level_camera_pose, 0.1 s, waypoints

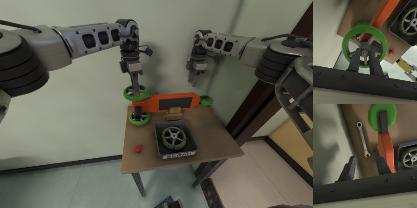R 197 281 520, 0 100 0, 13 0 -99, 44. L -96 246 416, 0 100 0, 44 0 -90, 21. Base. Head -11 40. Camera 467, 0 64 76, 100 0 0
R549570380500600500513500401044 L476561354500600500544500410021 B500500500 E500500

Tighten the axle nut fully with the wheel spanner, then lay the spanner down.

L476561354500600500545500411000 E503497
